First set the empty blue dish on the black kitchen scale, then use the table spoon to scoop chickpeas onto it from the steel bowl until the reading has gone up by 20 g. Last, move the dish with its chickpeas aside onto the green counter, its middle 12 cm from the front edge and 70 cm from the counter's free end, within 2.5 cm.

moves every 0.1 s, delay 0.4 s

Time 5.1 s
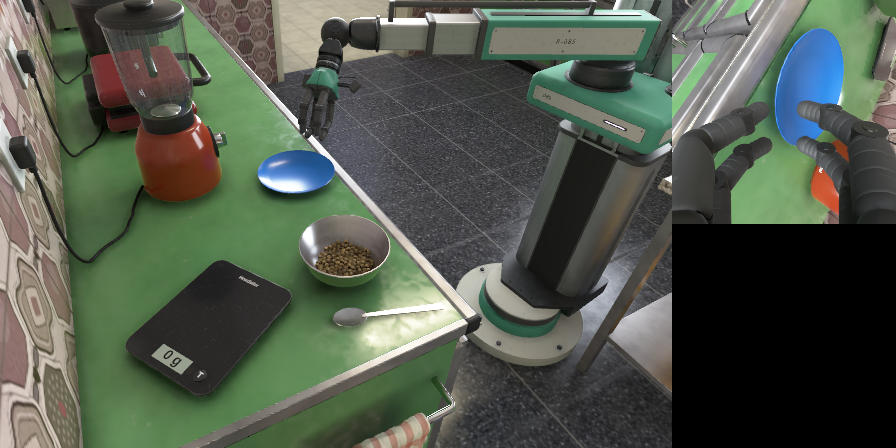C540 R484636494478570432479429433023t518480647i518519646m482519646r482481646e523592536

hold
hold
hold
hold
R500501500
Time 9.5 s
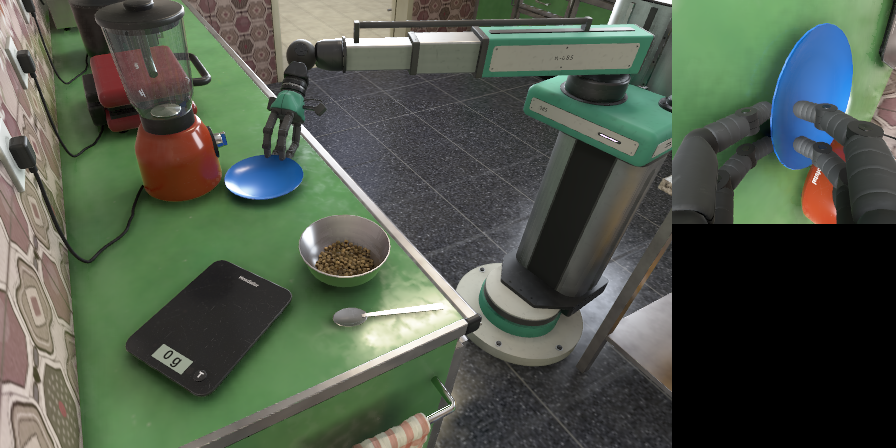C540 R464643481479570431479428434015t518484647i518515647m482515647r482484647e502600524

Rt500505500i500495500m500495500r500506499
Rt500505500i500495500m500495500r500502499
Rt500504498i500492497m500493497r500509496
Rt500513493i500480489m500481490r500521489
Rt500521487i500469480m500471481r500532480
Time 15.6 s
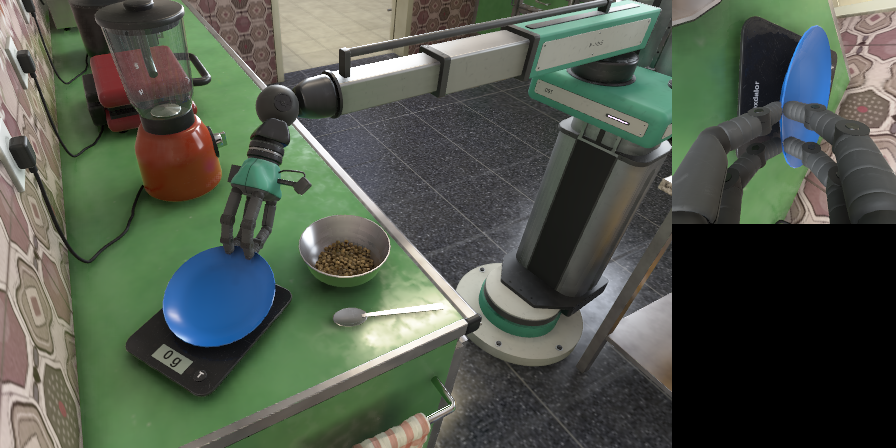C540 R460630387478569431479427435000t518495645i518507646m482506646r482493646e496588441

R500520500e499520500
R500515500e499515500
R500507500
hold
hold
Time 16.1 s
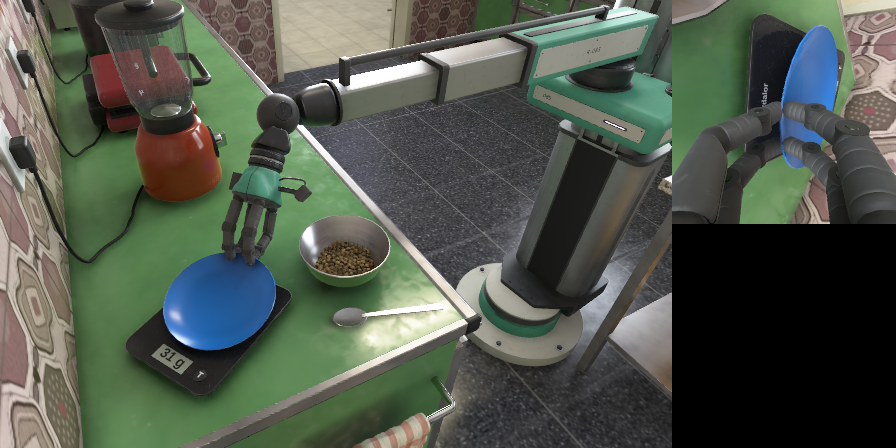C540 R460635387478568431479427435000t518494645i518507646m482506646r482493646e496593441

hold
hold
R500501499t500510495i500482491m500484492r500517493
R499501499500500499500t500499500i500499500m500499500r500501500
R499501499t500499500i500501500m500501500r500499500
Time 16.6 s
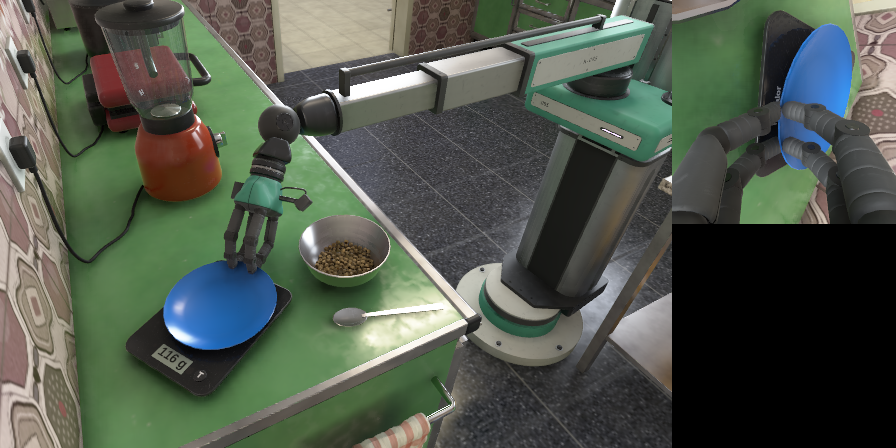C540 R460639387478568431479427435000t518494646i518506646m482505646r482492646e496597442

R500500499t500498500i500503500m500503500r500498500
R500499499499499501500t500497499i500504499m500503499r500497499
R500498499t500492500i500508500m500509500r500493499
R500499499499500500500t500490500i500511500m500511500r500490499
R500499500i500509501m500510501r500492500
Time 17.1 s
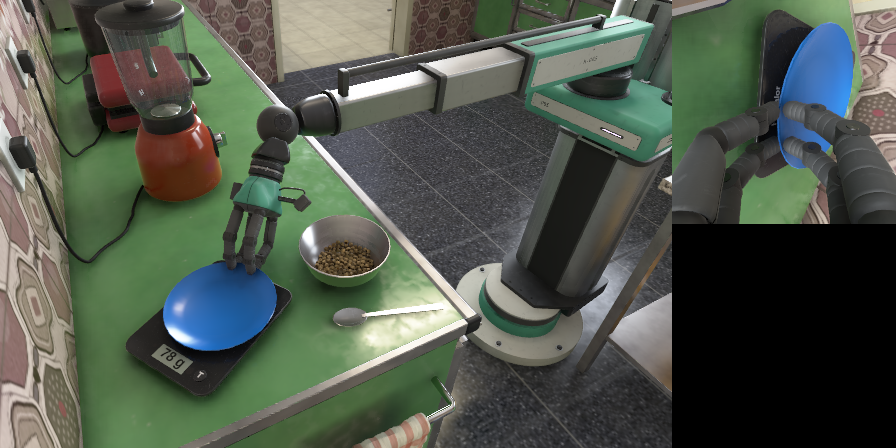C540 R460639387478569431479427435000t518491646i518508646m482507646r482490647e495597441

Rr500496500
R500500501
R501500503
R502500506
R503500509
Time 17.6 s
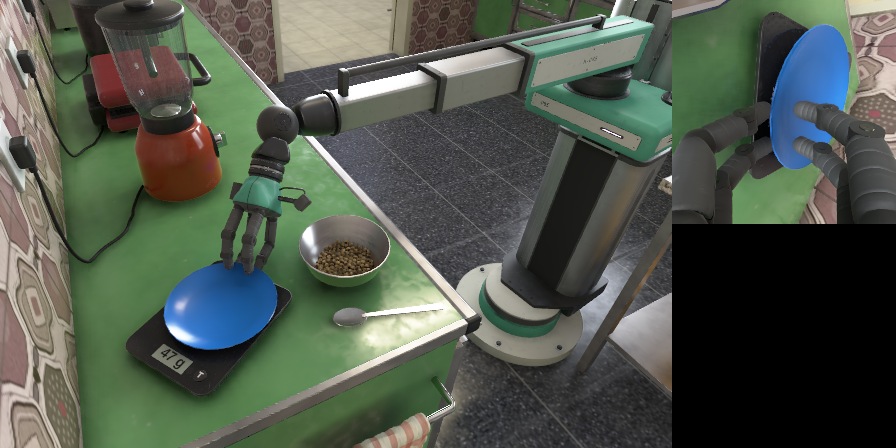C540 R460638386478568430480426436020t518482646i518518646m482517646r482481646e495597441

R503500511
R504498513499500500500
R504497514498500501500
R503497512498500501500
R502497509498500501500
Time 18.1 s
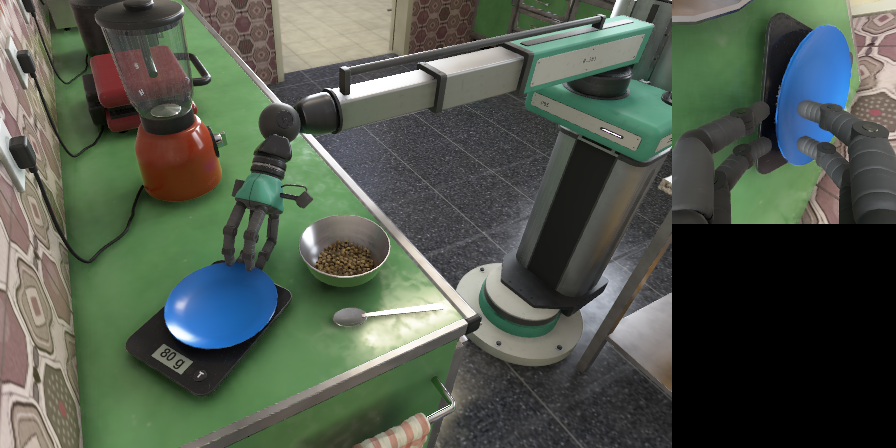C540 R461638389478568430480426436023t518480646i518520647m482520647r482480647e496597444

R502498505
R501499501499500500500
hold
hold
hold
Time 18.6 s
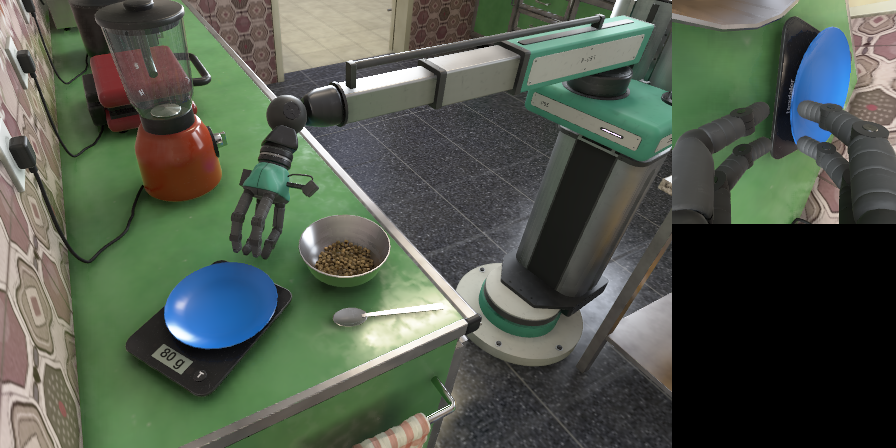C540 R463637395477565428481424438023t518480646i518520647m482520647r482480647e499597451

R500497500e500497500
R500491500e500491500
R500484500e500484500
R500478500e501480501
R500473500e501478502
R500472500e501478503
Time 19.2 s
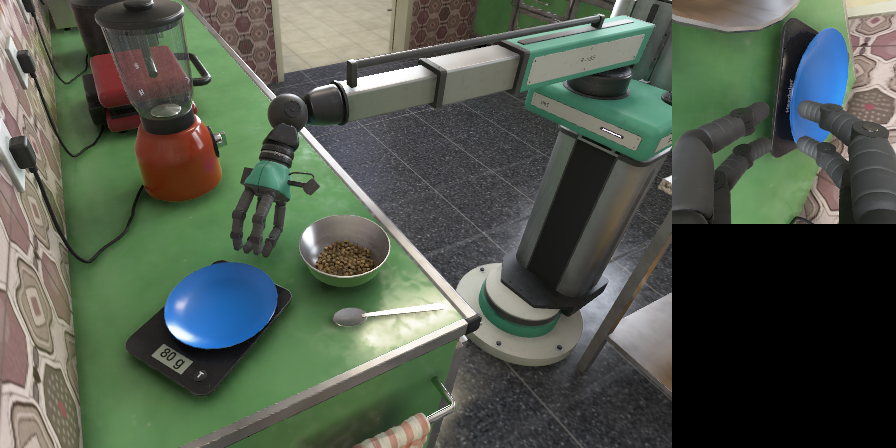C540 R463636395477565427481424438023t518480646i518520647m482520647r482480647e499596451

R500473500e501479502
R500476500e500479501
R500476500e500479500
R500475500e500479500
R500475500e500479500
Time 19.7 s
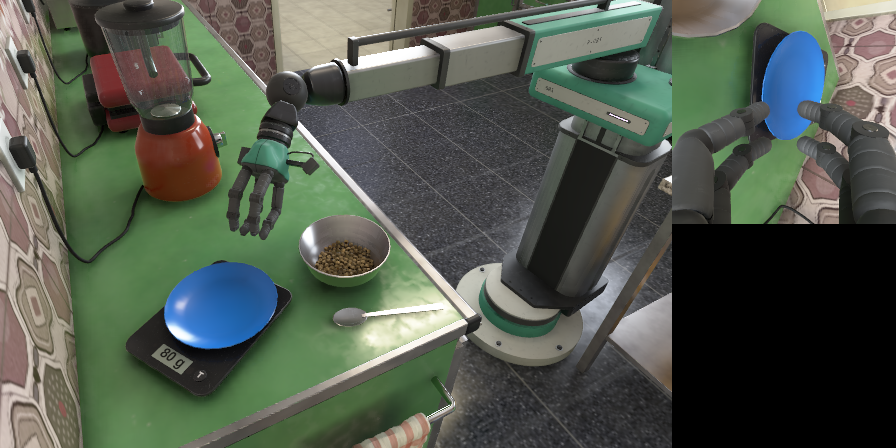C540 R463624395477563426481422440023t518480646i518520647m482520647r482480647e499585452

R500476500e500479500
R500476500e500479500
R500477500e500479500
R500481500e500479498
R500488500e500485498
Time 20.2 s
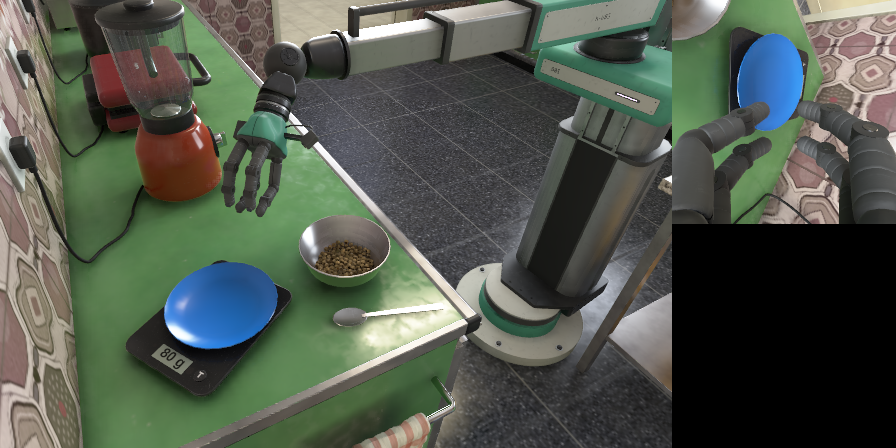C540 R463612395477563426481422440023t518480646i518520647m482520647r482480647e499573452

hold
hold
hold
hold
Rt500499500i500501500m500501500r500499500
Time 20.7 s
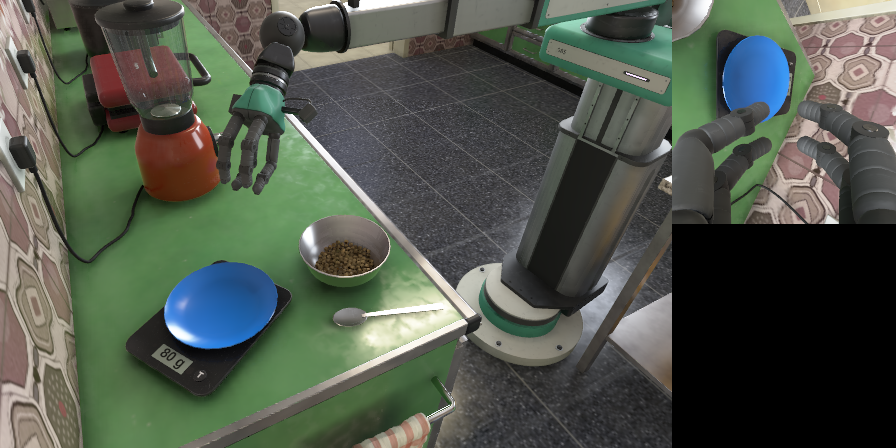C540 R463601395477565427481424438023t518480646i518520647m482520647r482480647e499562451

Rt500490504i500509503m500509503r500491503
Rt500473506i500527505m500527505r500473505
Rt500455502i500544502m500544502r500456502
Rt500460497i500544497m500544497r500456497
Rt500472495i500531495m500531495r500469495
hold
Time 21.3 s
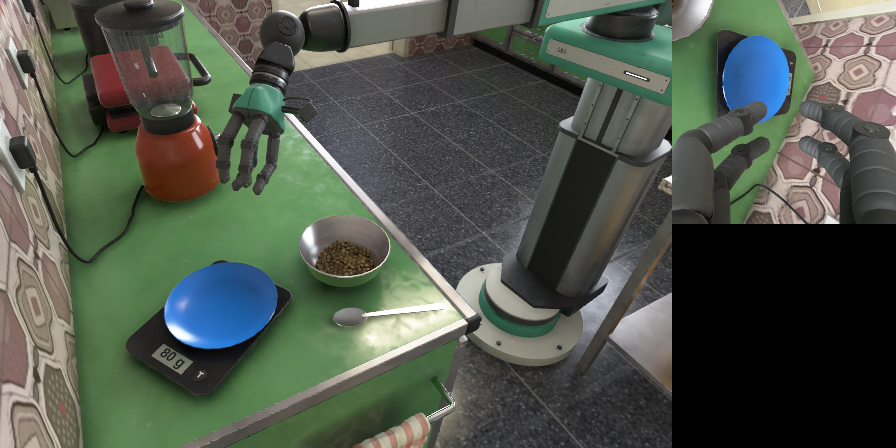C540 R463602395477565427481424438033t518475648i518524648m482524648r482476648e499562451

Rt500494498
hold
hold
R505502498502499500500t500506501i500495500m500496500r500505500
R511505497504498500500t500514501i500488500m500489500r500512500
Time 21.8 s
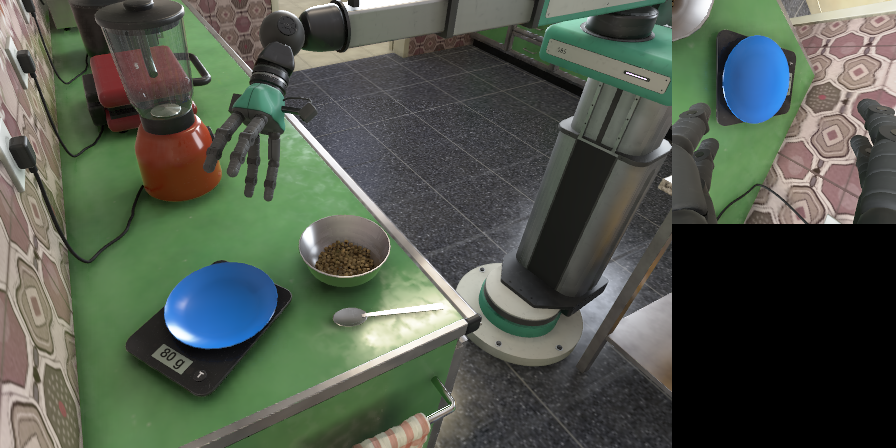C540 R463602395477565427481424438126t518428647i518573647m482573647r482427647e499562451

R519509494506497499500t500513500m500489500
R526512491509496499500t500509499i500490499m500490499r500510499
R532515489512495500500t500505499i500490499m500490499r500510499
R538517488513494499500t500504500i500489500m500489500r500511500
R540518487513494499500t500505500i500488500m500488500r500512500
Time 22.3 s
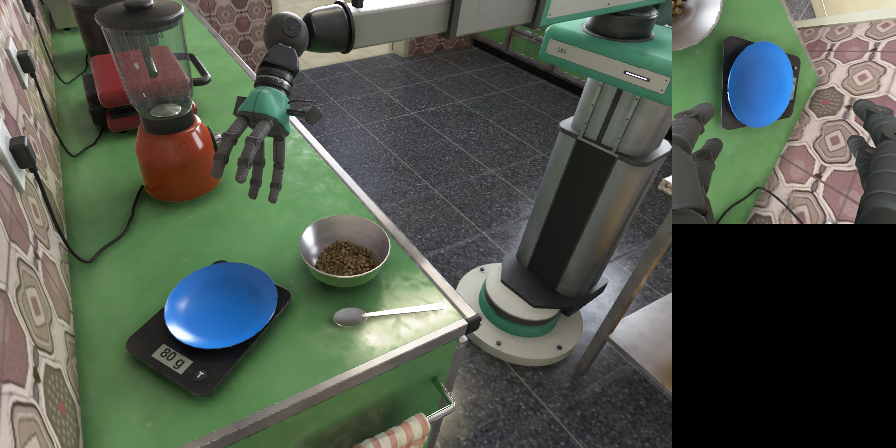C540 R466603394479567429482426435114t518436648i518565647m482566647r482435647e501562450

R540517486514493499500t500506500i500488498m500488498r500512498
R541515486514493499500t500507500i500488494m500488495r500512494
R541514487514493499500t500508500i500488488m500487489r500513488
R541513487515493499500t500509499i500487486m500487486r500513486
R541512486515493499500t500509495i500489489m500489489r500511489
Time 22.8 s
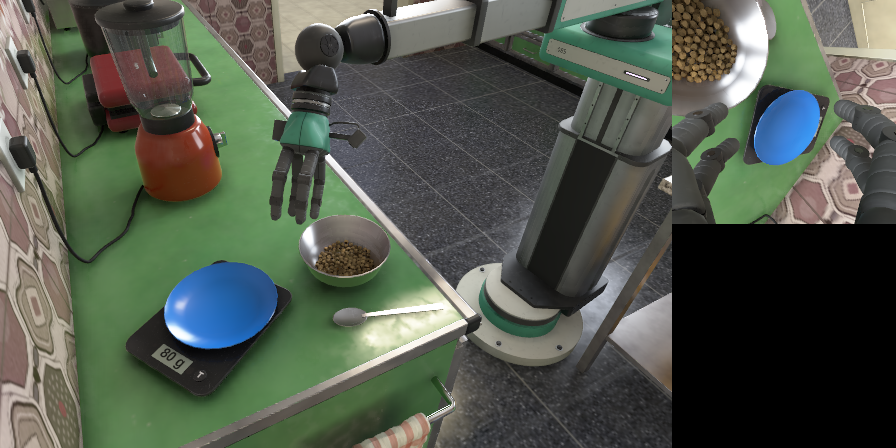C540 R486612388487582445488443418088t518445647i518549647m482550647r482450647e514562437

R542510485514493499500t500509492i500489495m500490494r500510495
R543508486514493499500t500510488i500490498m500491498r500509498
R543507486515493499500t500512489i500495500m500494500r500505500
R541505486515494498500t500510492i500495500m500495500r500505500
R537503487513494498500t500508496i500496500m500495500r500505500
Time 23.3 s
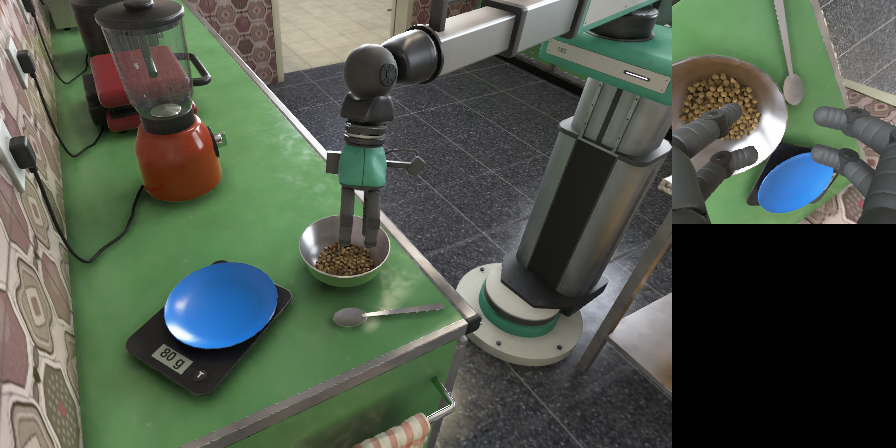C540 R509620380494595468500468405055t518458644i518530631m482530632r482470631e530562418

R531502489510495499500t500507499r500504500
R523501492507496500500t500506500
R515501495505497499500t500505500
Rt500504500
R501500499501500500500t500501499i500496499m500496499r500504499
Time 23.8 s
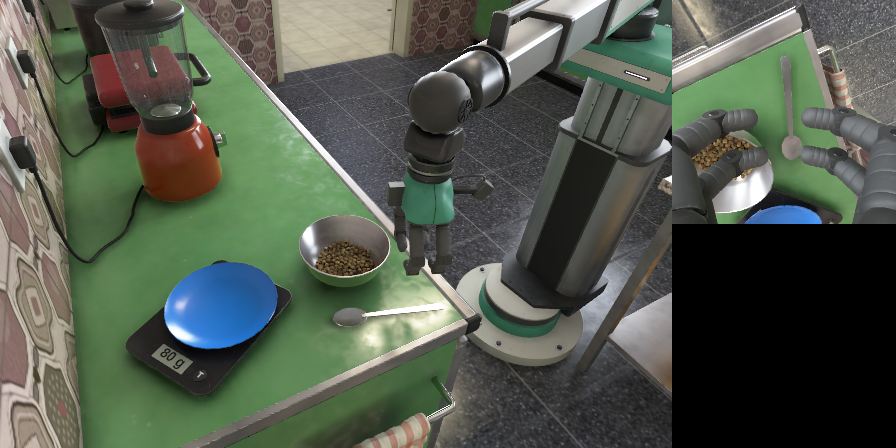C540 R532623373499600494511494401031t518474631i518521631m482521631r482479631e547562398

Rt500502500i500499500m500500499r500501500
Ri500501500m500501500r500499500
R500500500t500501500i500502500r500498500
hold
R499500499
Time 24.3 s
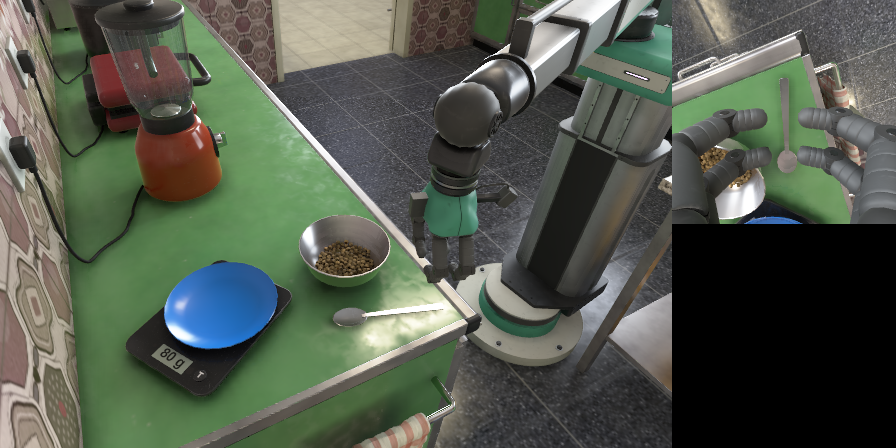C540 R537623371500600500514500401022t518480631i518518630m482518630r482482630e553562391

R498500498499501499500
hold
hold
hold
R500502500
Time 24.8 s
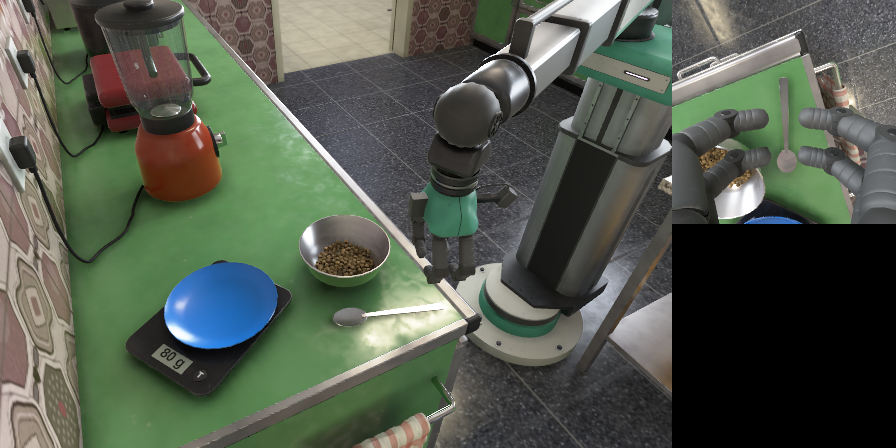C540 R537623371500600500514500401022t518481631i518519630m482519631r482481630e553562391

R500507500e500507500
R500515500e500515500
R499523500e500520500
R499528500e500522500
R500528500e501522500
R500527500e501521500
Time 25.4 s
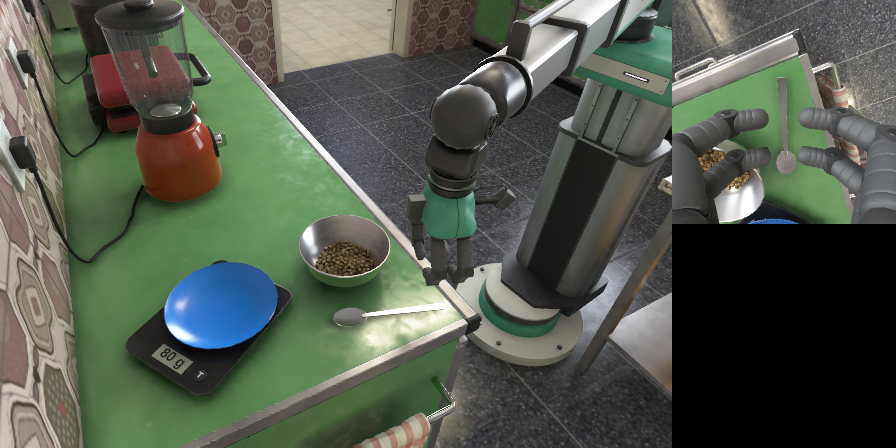C540 R537624371501600499513499401022t518481631i518519630m482519631r482481630e552563391

R500527500e501521500
R500527500e501521500
R500526500e501521500
R500521500e501521500
R500512500e501512500
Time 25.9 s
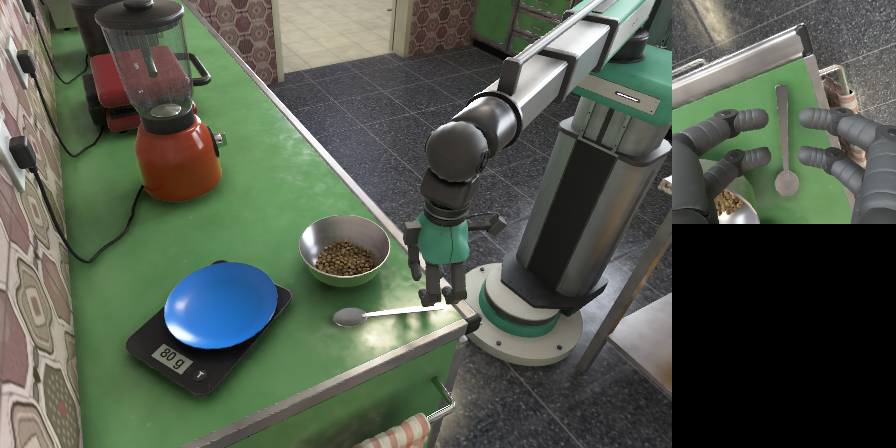C540 R537637371500600500513499401022t518481631i518519630m482519631r482481630e552575391

hold
hold
hold
hold
R500501500
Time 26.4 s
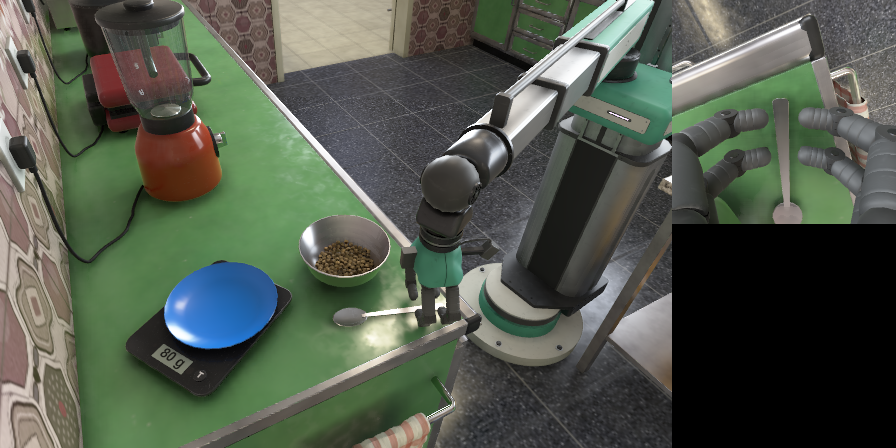C540 R537648371501600500513499401022t518481631i518519630m482519631r482481630e552586391

R500503500
R500504500
R500504500
R500504500
R500504500
R500504500
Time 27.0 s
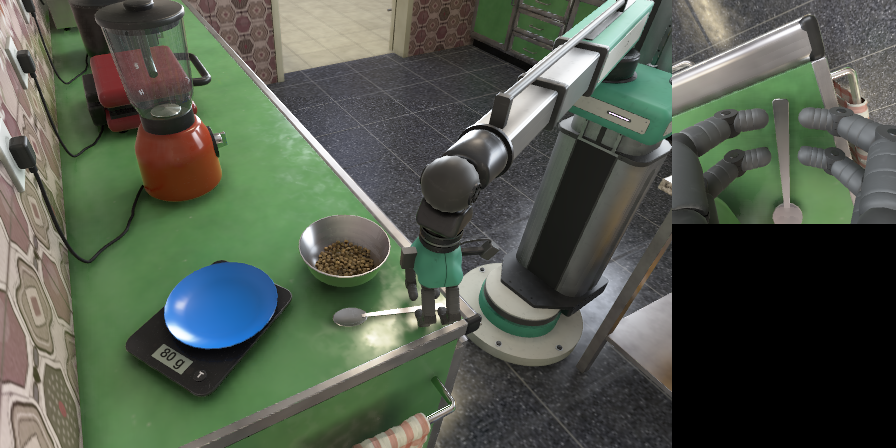C540 R537648371501600499513499401022t518481631i518519630m482519631r482481630e552586391

R500504500
R500503500
R500500500
Ri500500501m500500501r500500501
hold
